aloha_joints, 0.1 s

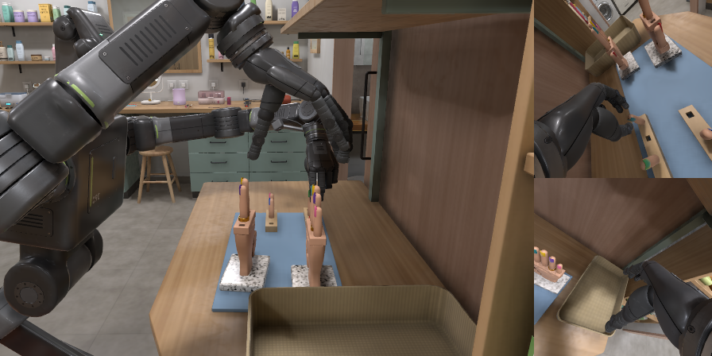R joints 126 57 -76 91 -95 95 -146, 530 -296 344, 1 -1 -100, 100 -1 1, 96, tips 15 -12 123, 21 106 124, 4 106 125, -13 107 122, -28 104 102. L joints 101 35 -82 70 115 -75 -50, 592 156 118, 0 -1 -100, -11 99 -1, 28, tips 15 -26 125, 24 -68 126, 7 -68 125, -10 -40 66, -21 -39 60. Torso joints 185. Camera 513 -839 475, -4 95 -30, 100 4 -1
[1.763, 0.605, -1.425, 1.219, 2.010, -1.310, -0.877, 0.29, 0.015, -0.026, 0.125, 0.024, -0.068, 0.126, 0.007, -0.068, 0.125, -0.010, -0.040, 0.066, -0.021, -0.039, 0.060, 2.199, 0.992, -1.325, 1.588, -1.666, 1.658, -2.550, 1.00, 0.015, -0.012, 0.123, 0.021, 0.106, 0.124, 0.004, 0.106, 0.125, -0.013, 0.107, 0.122, -0.028, 0.104, 0.102, 0.185]

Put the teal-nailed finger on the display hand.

[1.761, 0.601, -1.428, 1.216, 2.004, -1.309, -0.874, 0.29, 0.015, -0.026, 0.125, 0.024, -0.068, 0.126, 0.007, -0.068, 0.125, -0.010, -0.040, 0.066, -0.021, -0.039, 0.060, 2.198, 0.992, -1.325, 1.587, -1.666, 1.658, -2.551, 1.00, 0.015, -0.012, 0.123, 0.021, 0.106, 0.124, 0.004, 0.106, 0.125, -0.013, 0.107, 0.122, -0.028, 0.104, 0.102, 0.185]
